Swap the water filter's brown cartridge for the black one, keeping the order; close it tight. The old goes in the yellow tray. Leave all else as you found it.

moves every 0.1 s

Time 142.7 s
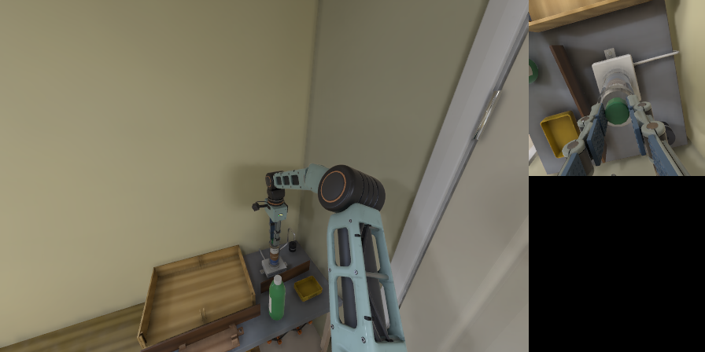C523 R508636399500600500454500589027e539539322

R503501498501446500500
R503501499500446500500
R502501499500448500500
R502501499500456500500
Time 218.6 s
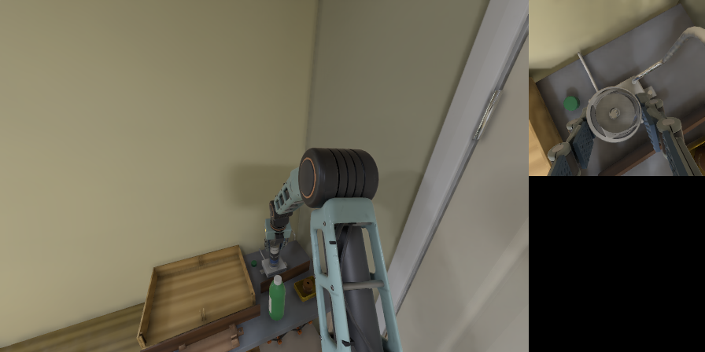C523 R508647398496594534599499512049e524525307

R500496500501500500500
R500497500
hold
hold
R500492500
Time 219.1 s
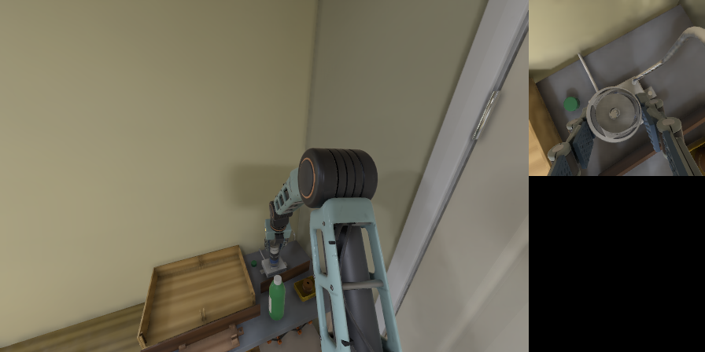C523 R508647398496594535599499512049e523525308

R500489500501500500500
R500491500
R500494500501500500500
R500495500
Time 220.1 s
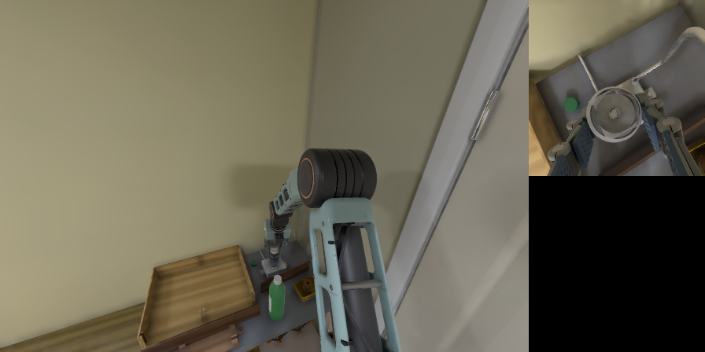C523 R508647399496593536599499512049e523525309

R500506499
hold
hold
R500500499
R500495500
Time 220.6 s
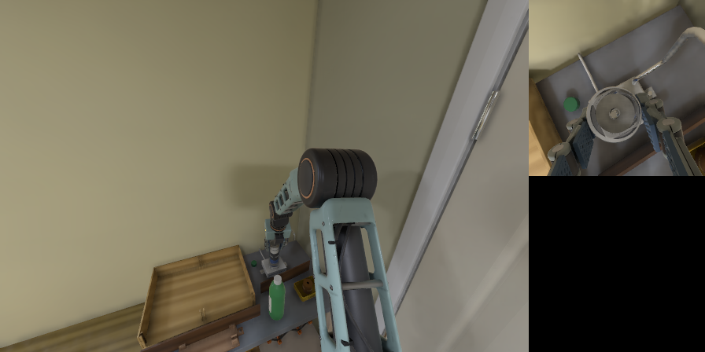C523 R508647398496594535599499512049e523525308

R500492500
hold
R500497500500500501500
R500502499499500500500
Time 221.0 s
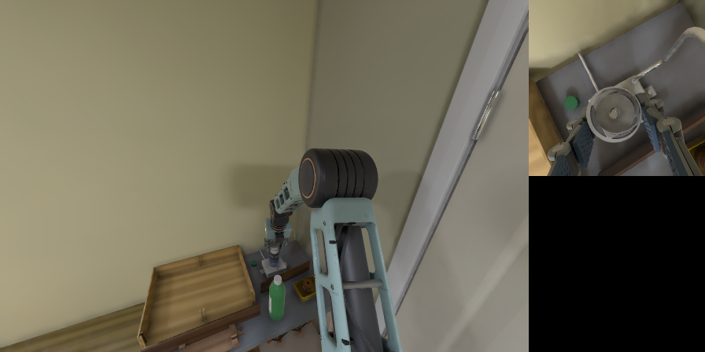C523 R508647398496594534599500512049e524525309

R501503499
hold
R500504499
hold
R500503499
R500498499
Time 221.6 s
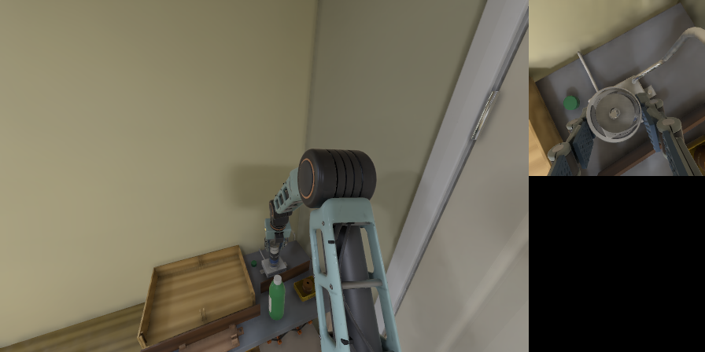C523 R508647398496594533599499512049e523525309

R500494500500500501500
R500492500
R500492500500500500500
R500496499
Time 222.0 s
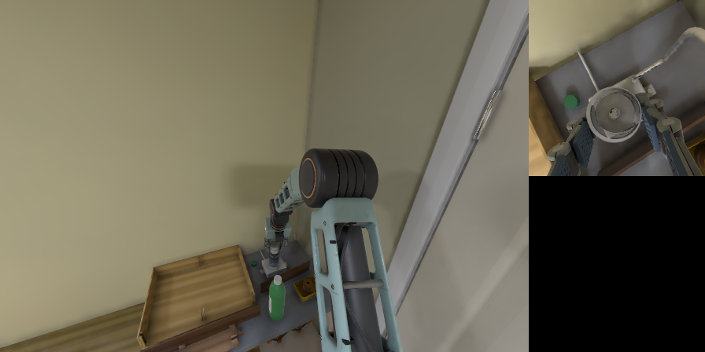C523 R508647398496595532599500512049e524525308

R500500499499500500500
R501501499
hold
hold
R500502499501500500500
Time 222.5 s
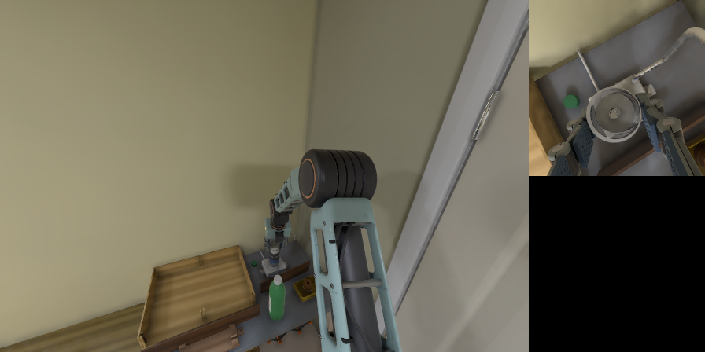C523 R508647398496595532599500512049e524526309

hold
hold
R501502499500500500500
hold
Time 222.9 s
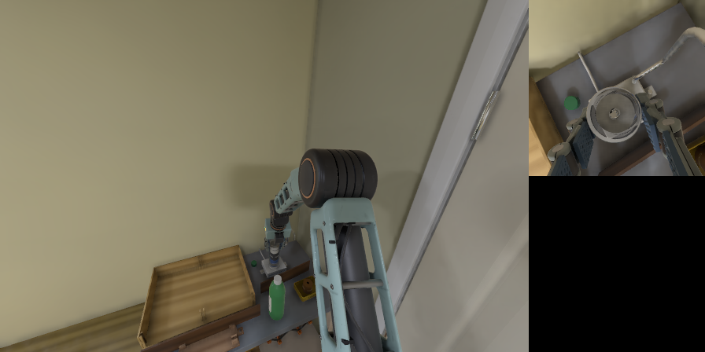C523 R508647398496594534599500512049e524525309

R501502499500500499500
hold
hold
R500504499
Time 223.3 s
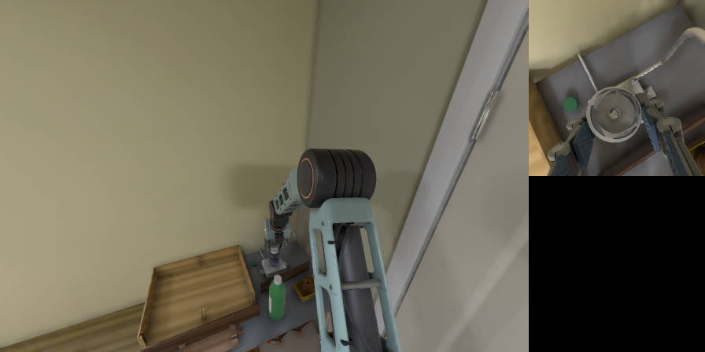C523 R508647399497594535599499512049e523525309

R500507499
R501510499
R501512498498500500500
hold
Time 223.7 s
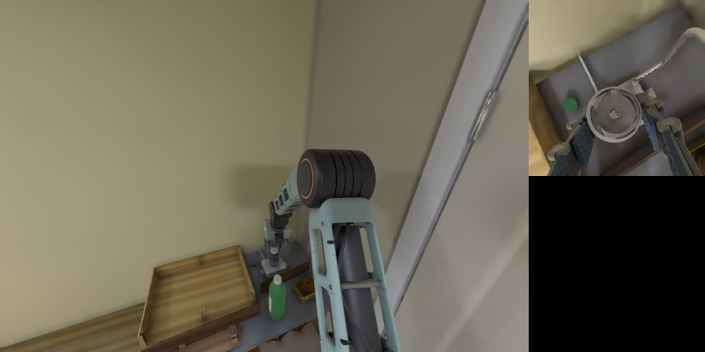C522 R508648399496593536599499512049e523525309

R501512498
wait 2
R501506498
R501499498
R500493499498501500500
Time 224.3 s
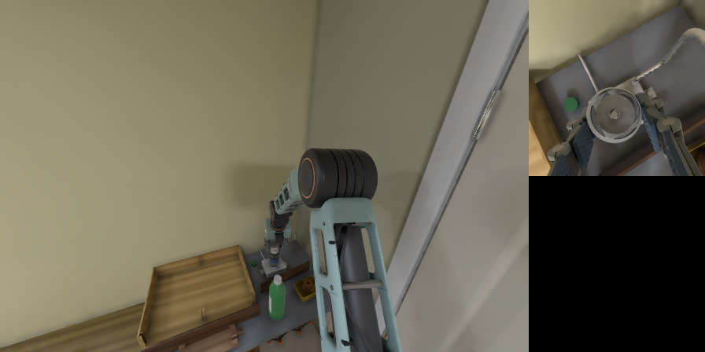C523 R508647398496594534599500512049e524525308

R500488499500501500500
R501492499500500500500
R501498499500500500500
R501500498
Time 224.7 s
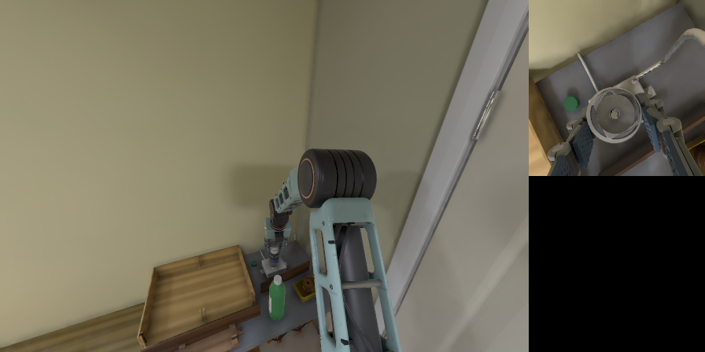C523 R508647398496594533599500512049e523525309

hold
R500500498499500500500
hold
hold
hold
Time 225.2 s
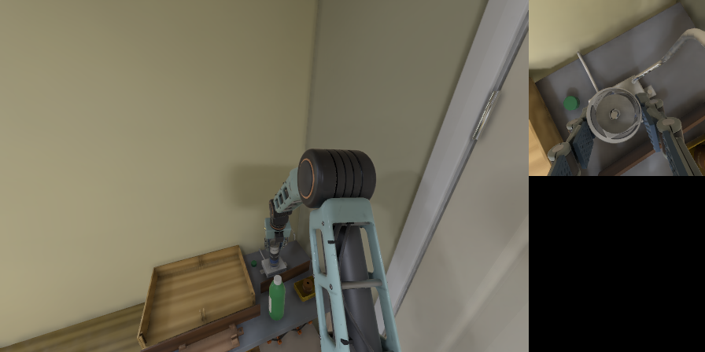C523 R508647398497594533599500512049e523525309

R501500498499500500500
hold
hold
R500503498
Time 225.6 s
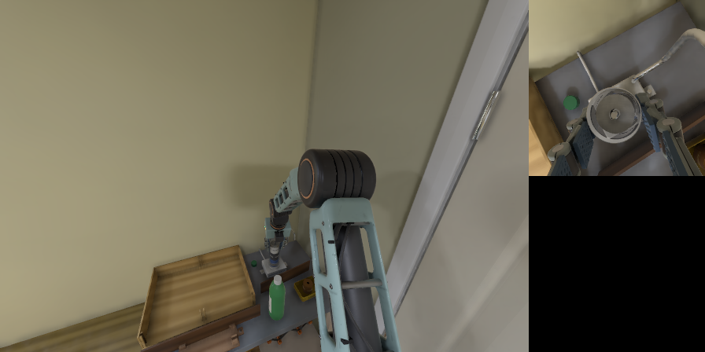C523 R508647398497595532599500512049e524525309

R500506498
R501509498499500500500
R501511498
hold
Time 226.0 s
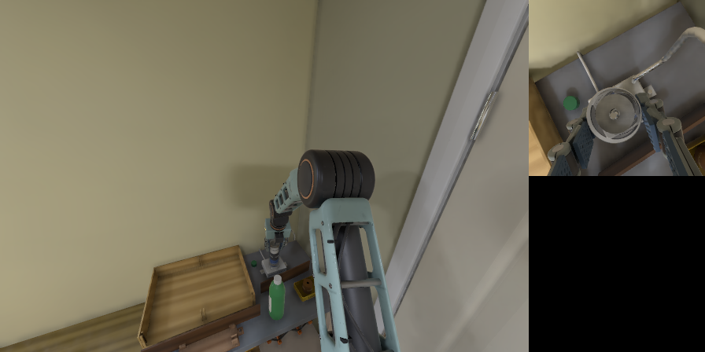C522 R508648399496594533599500512049e523526310

R500510498
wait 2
R500510498
R500512498497500500500
R501514498
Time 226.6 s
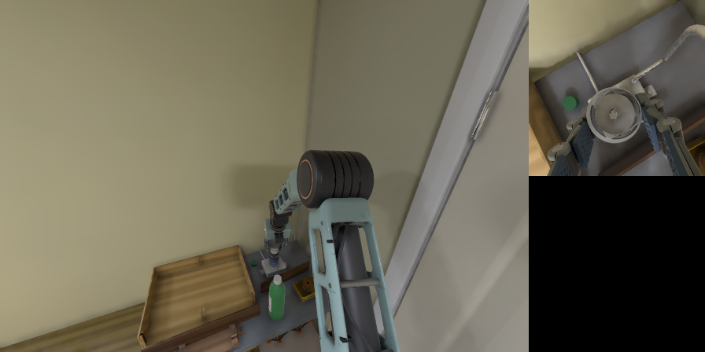C522 R508649399496595532599500512049e523526311

R501514498497500499500
hold
hold
R500507499499500500500
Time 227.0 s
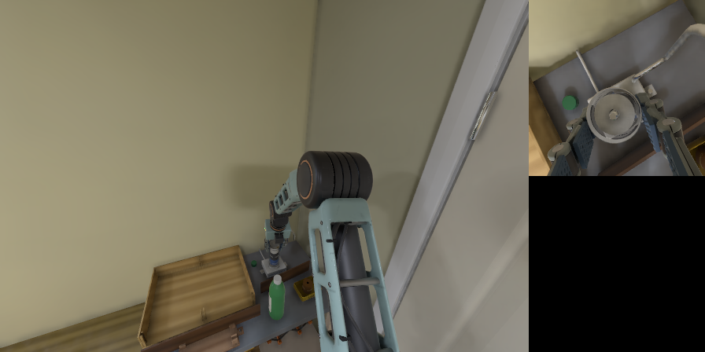C522 R508649399496595532599500512049e523526311

R500503499500500500515
R500502500
R500501500
hold
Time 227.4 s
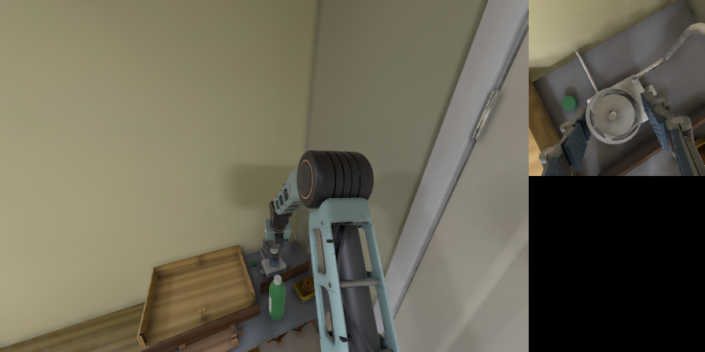C523 R508649399496594533599500512064e523526310

R500499499
R501497499499497500500
R501494499499494500500
R501489500499490500500
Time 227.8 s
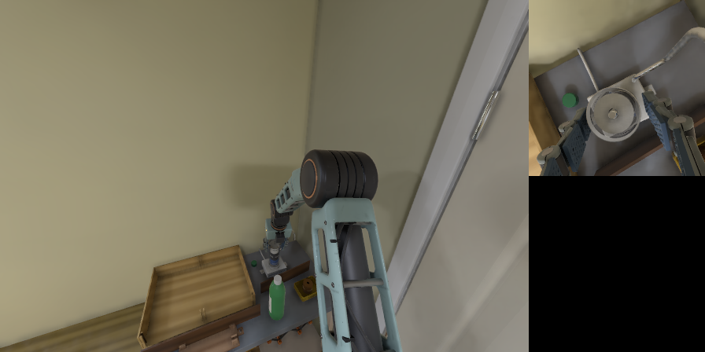C523 R508648398495595532599500516064e525526309

R501486499498486500500
R501483499497484499500
R501481500497482499500
R499480502497481499500e518502500
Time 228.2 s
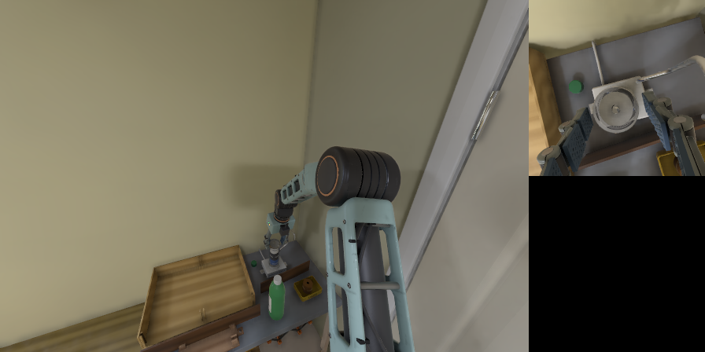C523 R508640398489596526592500539064e532525308

R498482504497482499500
R494486506497483499500
R489491509497483498500
R487500510497482498500
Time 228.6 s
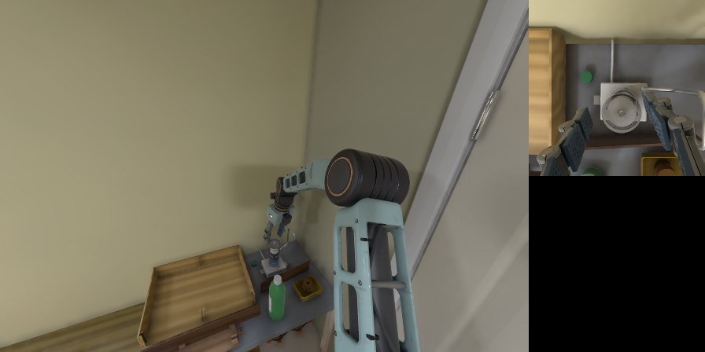C523 R506634401485597519578500562064e536528311

R485507511498481498500
R486512510498482498500
R487513508498482498500
R487515506499481497500
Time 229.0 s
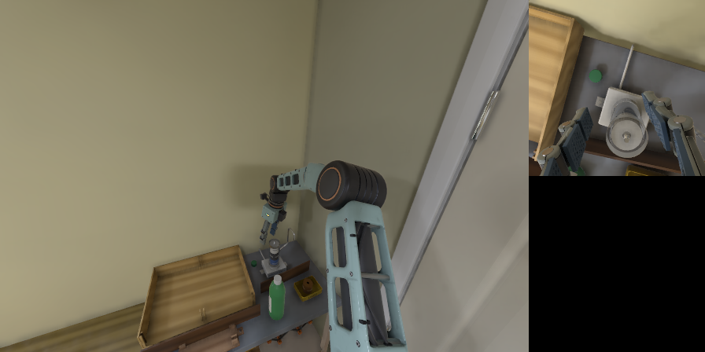C523 R501637404484598511561501579064e536536320

R488516505499481497479
R489517505499482497500
R490518504499482497500
R490518502499481497500
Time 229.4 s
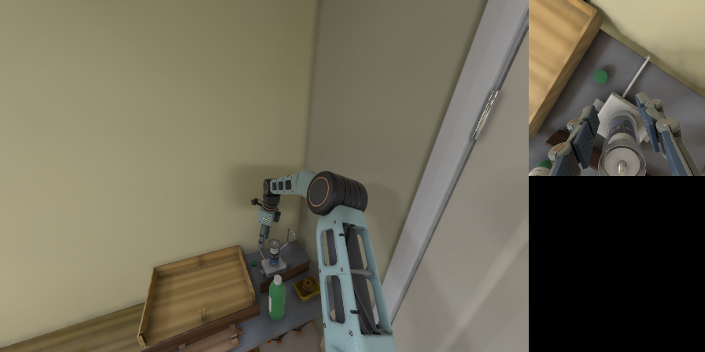C523 R495645407486599504533500595043e534544327

R490518502500481497500
R490518501500482497500
R491518500500482497500
R491518499500481497500
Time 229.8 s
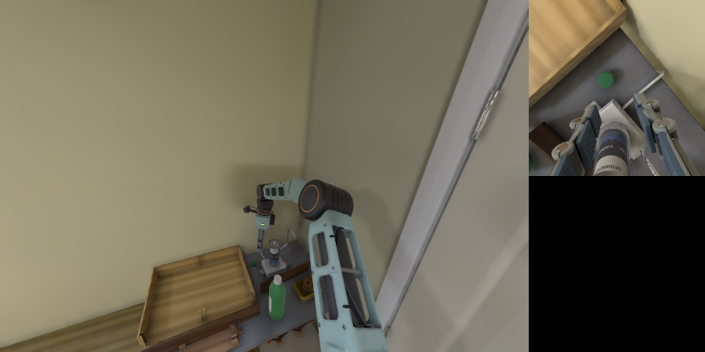C523 R491653407490600500504500600043e530551332

R492518499500482497500
R491519498500482497500
R491519497501482497500
R492518497501481497500
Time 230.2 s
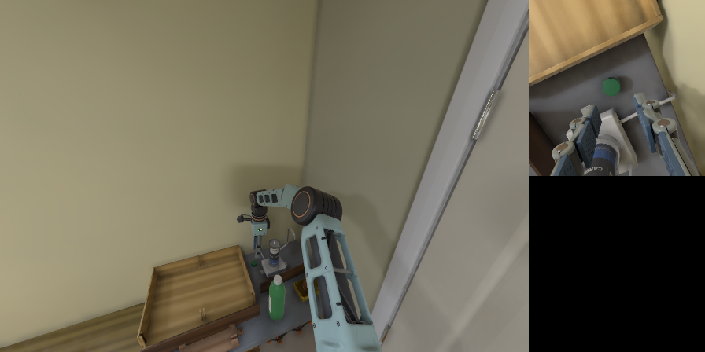C523 R487661406495600498477500597043e527557335

R492517496501482498500
R493516496501484498500
R495513496501487498500
R495510497501490498500
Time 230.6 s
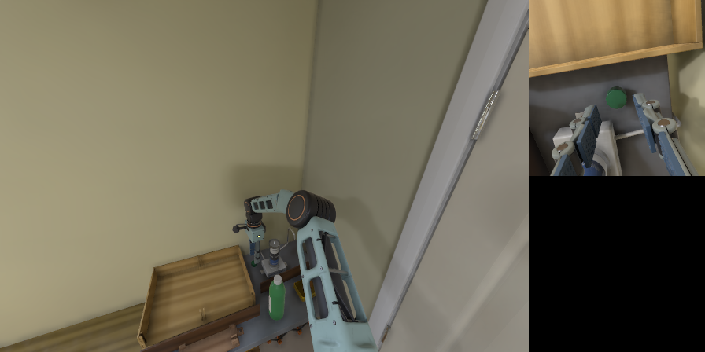C523 R484668405499600499453500589043e525560337

R496507498501493499500
R498504499501496500500
hold
R500499500500500500500
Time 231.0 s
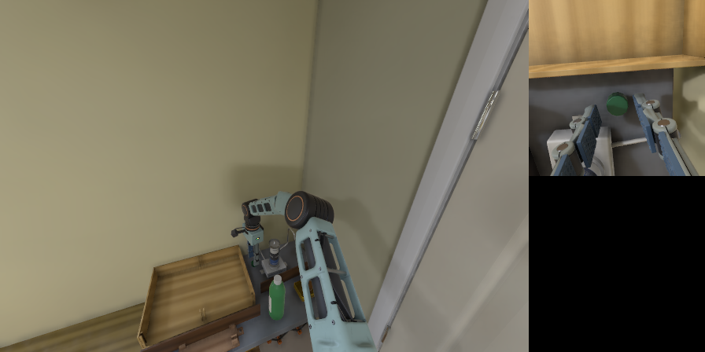C523 R483670404500600500447500585043e524560337

R500499500
hold
R500501500
R500507500
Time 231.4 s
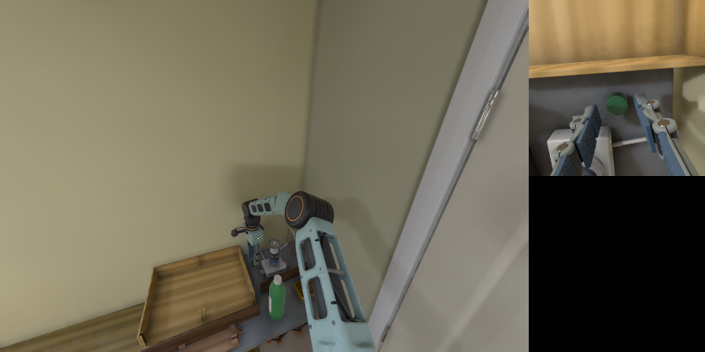C523 R483670404500600500447500585043e524561337

R500513500
R500515500
R500513500
R500507500
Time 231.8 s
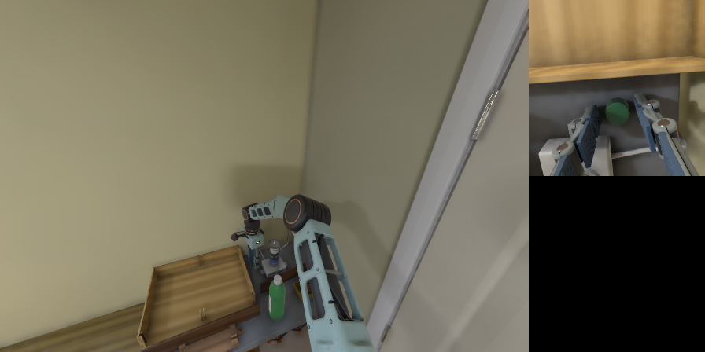C523 R483676404500600500447500585043e524564338

R500502500
hold
R500500500500500500475
R500500500
hold
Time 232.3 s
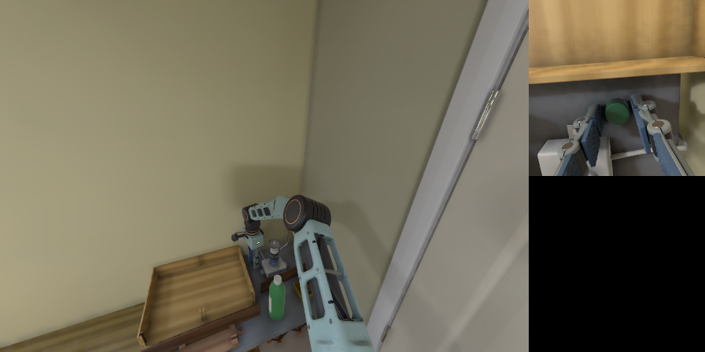C523 R483676404500600500447500585029e524564338

hold
hold
hold
hold
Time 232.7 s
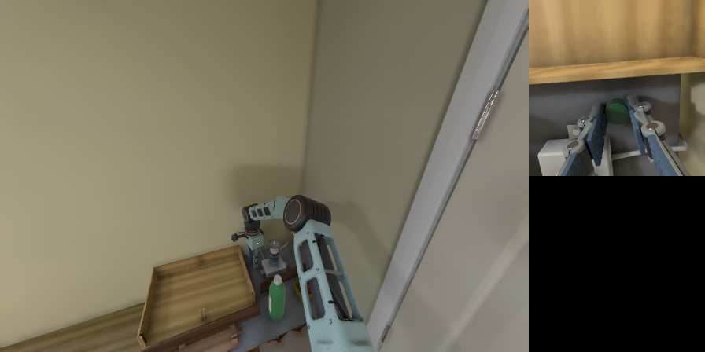C523 R483676404500600500447500585027e524564338

hold
R500496500500499500500
R500490500500497500500
R500481500500494500500
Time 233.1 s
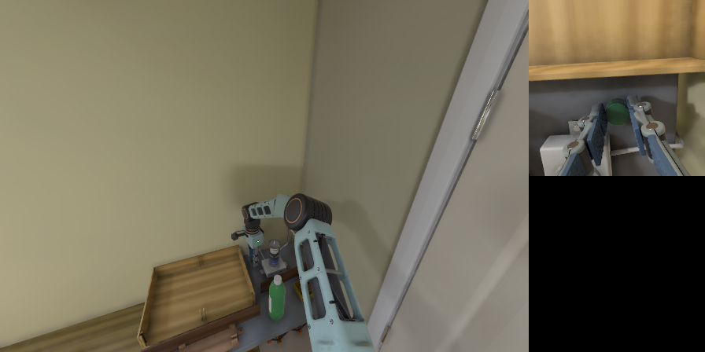C523 R483673404500600500445500583027e524563338

R500473500500490500500
R499465499500487500500
R498458498500484500500e508483492
R500455497499482499500
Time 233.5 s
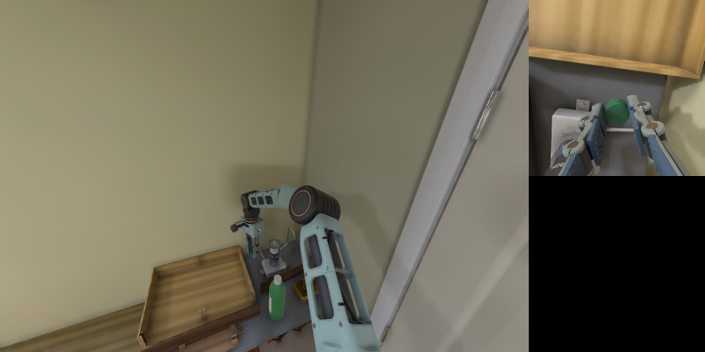C523 R483657404500600500428500570027e526556335

R504454497499481499500
R508454496499481500500
R515456495500482500500
R522462494500482500500
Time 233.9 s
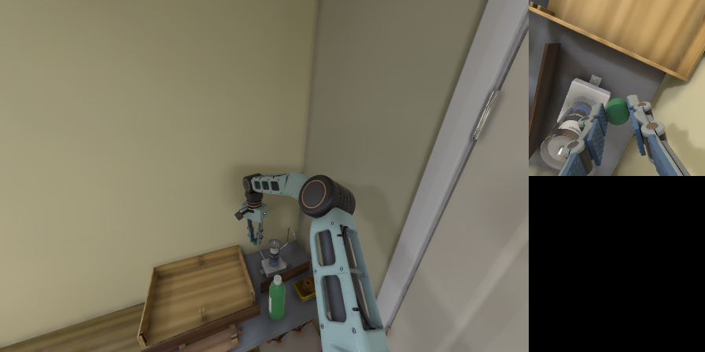C523 R487638402500600501412500547027e531547329

R529468494499482500500
R534476495499483500500
R536485496499484500500
R532494497499486500500
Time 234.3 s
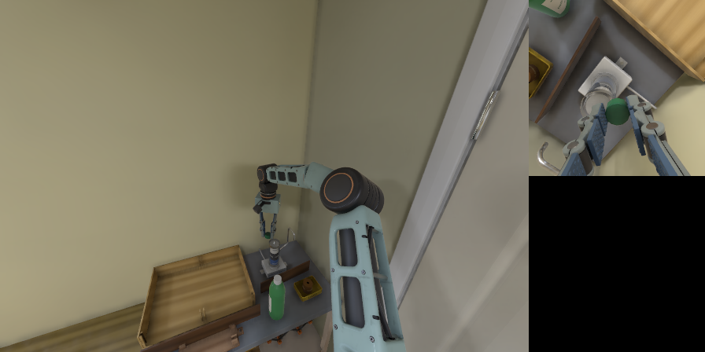C523 R502628400500600500403500523027e540541323

R525503498500489500500
R515509499500493500500
R507511500500496500500
R502510500500498499500
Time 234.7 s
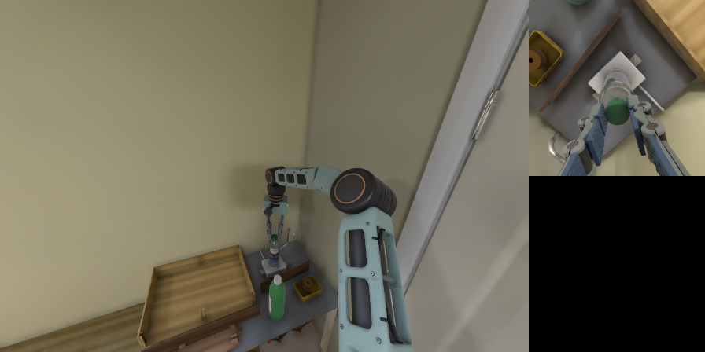C523 R508632399500600500401500513027e545541322

hold
hold
hold
R500502500
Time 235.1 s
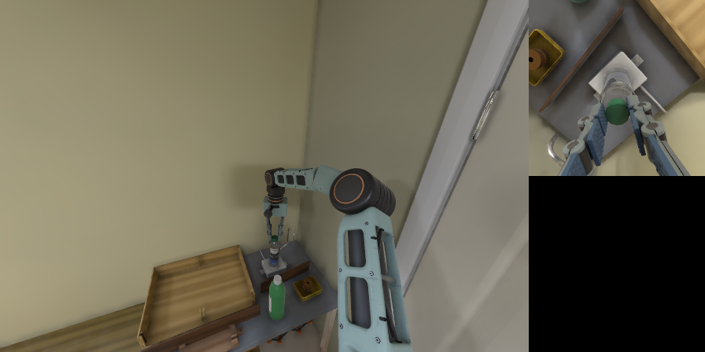C523 R508633399500600500401500513027e545541322

R500505500
R500506500
R500505500
R500504500
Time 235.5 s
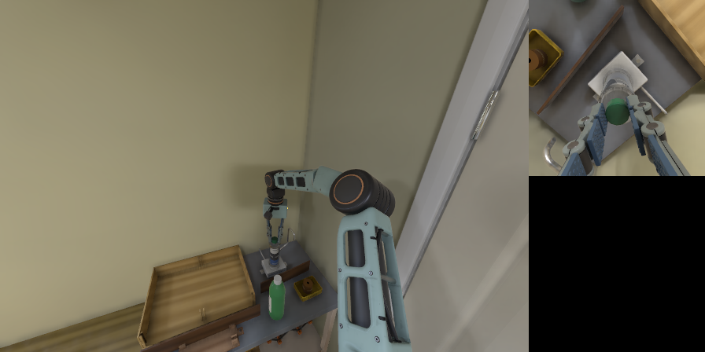C523 R508635399500600500401500513027e545542323

R500504500
hold
R501501500500500500500
hold
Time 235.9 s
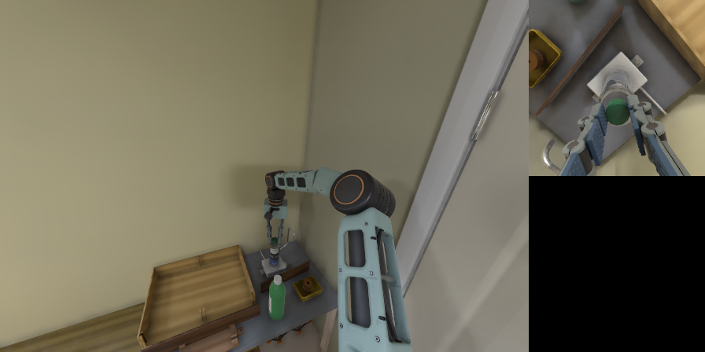C523 R508635399500600500401500513027e546542323

hold
R501501500500512500500
R501502500500526500500
R501502500500539500500e493496499
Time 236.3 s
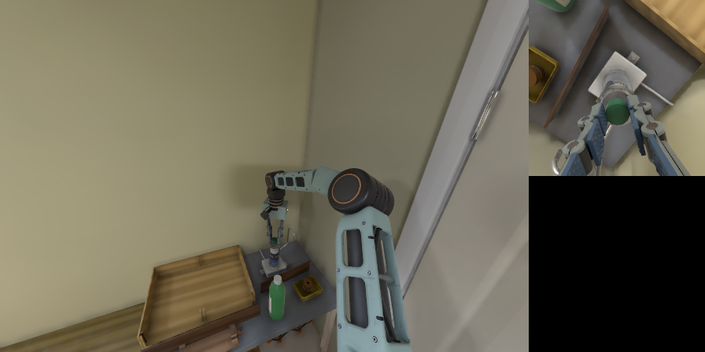C523 R508635399500600500408500538027e544541323

R501502500500549500500
R501502500500553500500
R502502500500554500500
R502501500500553500500
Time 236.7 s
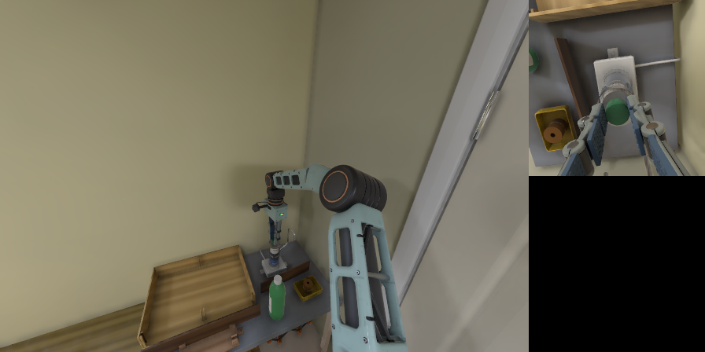C523 R508635399500600500461500592027e539538322

R503501499500551500500
R503501499500540500500
R503501498500527500500
R503501498500520500500
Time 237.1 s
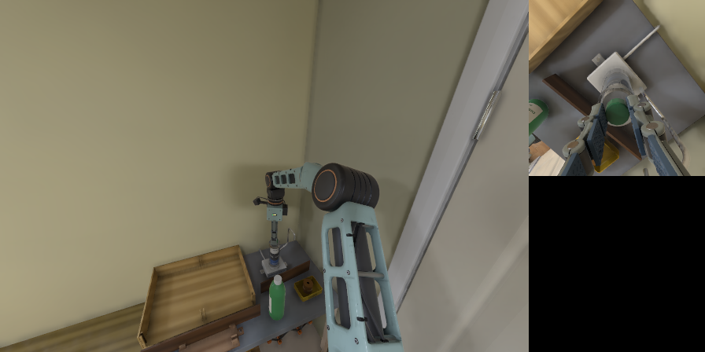C523 R508635399500600500513500599027e535537321

R503501498500518500500
R503501498500518500500
R503501497500518500500
R503501497500519500500
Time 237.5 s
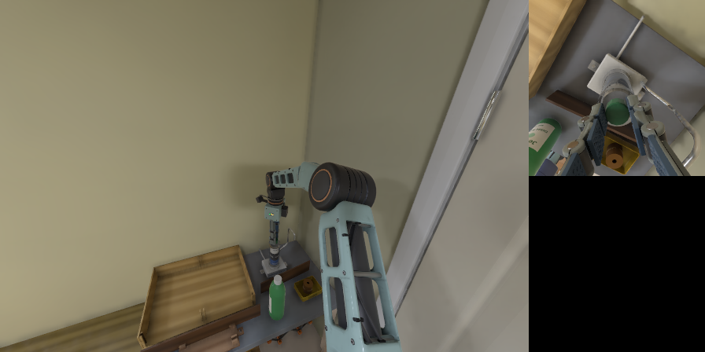C523 R508636399499600500539500592027e533536320

R503501497500518499500
R503501497500518499500
R503501497500518500500
R503501497500518499500
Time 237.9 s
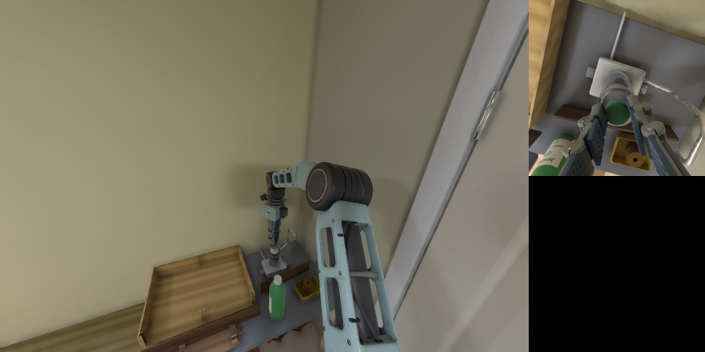C523 R508636400499600500562500579027e531535320

R502501497500518499500e499499499
R502501496500518499500
R502501496499519499500
R502501496499519499500
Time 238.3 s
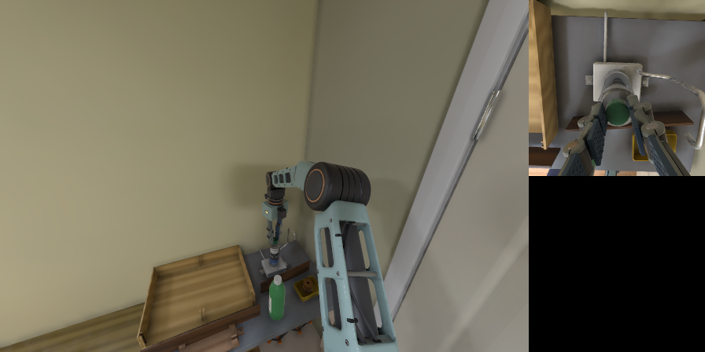C523 R508636400500600500581500559027e530535320

R502501496500518499500
R502501496500518499500
R502501496499518500500
R502501496499518500500
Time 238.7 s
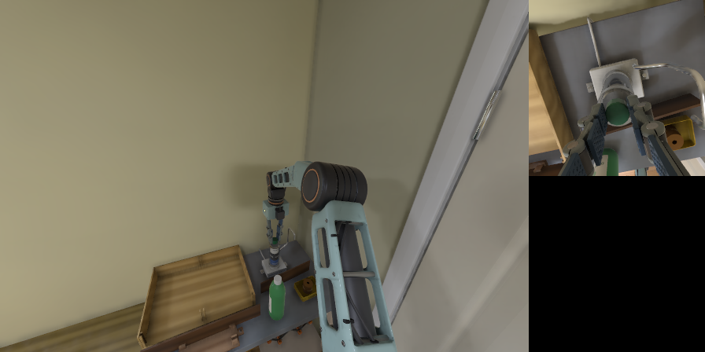C523 R508636400499600501594500535027e528535319

R501501496499518499500
R501501496499518499500
R501501496499517500500
R501501496499518500500
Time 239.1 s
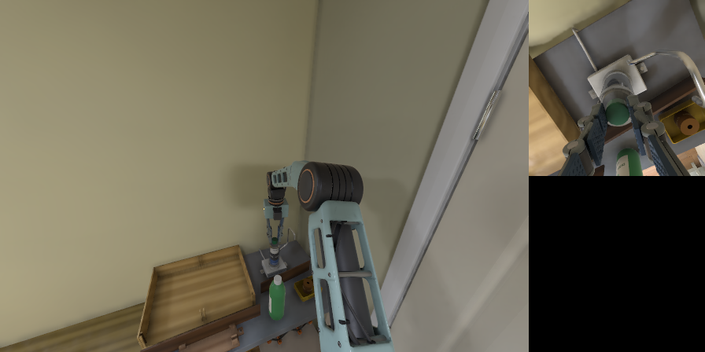C523 R508636400500600501600500510027e526534319

R501501496499520500500
R501501496499532500500
R500501496499546500500
R500501496499553500500
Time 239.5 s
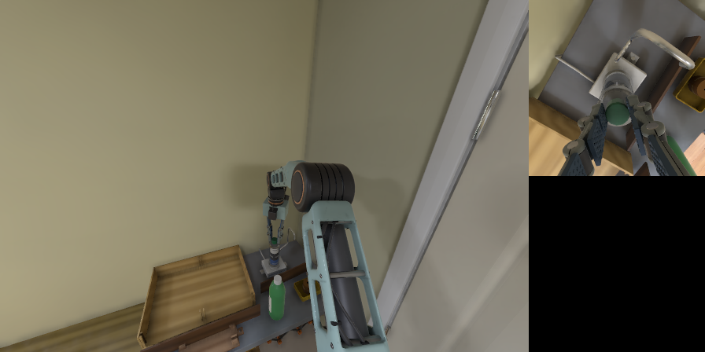C523 R508636400500600501594500465027e523534318

R500501496499551500500
R499501496499539500500
R499500496500525500500
R499500497500519501500
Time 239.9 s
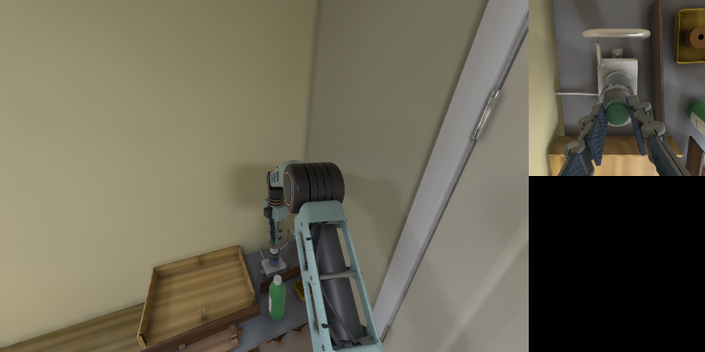C523 R508636399501600500556500417027e518534318

R499500497500518501500
R498500497500518501500
R498500497500520501500
R498500497500533501500
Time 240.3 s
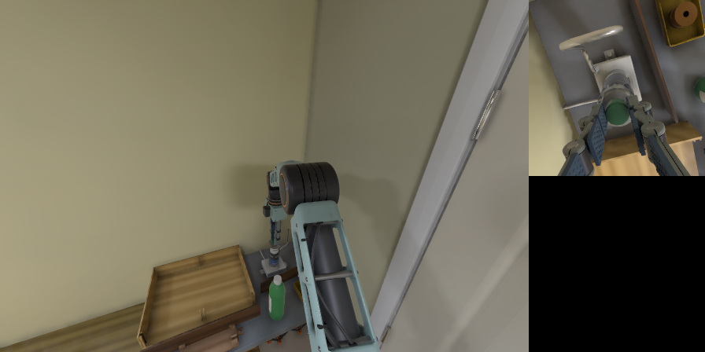C523 R508636399501600500528500404027e516534318

R498500497500546501500
R498500498500552501500
R498500498501554501500
R498500499501555501500
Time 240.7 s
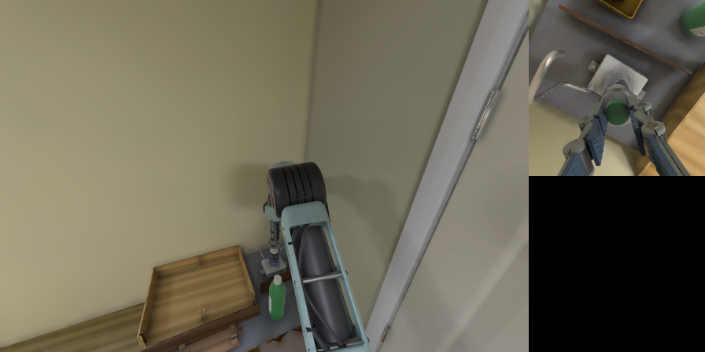C523 R508636399500600499453499412027e511534317

R498500499501552501500
R498500500501544500500e492500498
R499500500501532500510
R499500500501516500500
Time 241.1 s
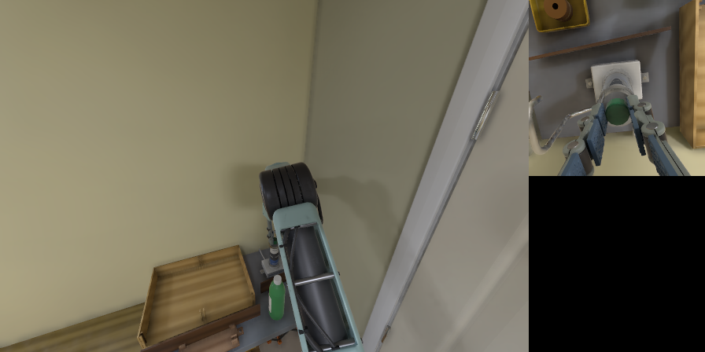C523 R508636399500600500412500453030e507535317

R499500501501501500500
R500500500500487500500
R501500500500475500500
R500500500500461500500
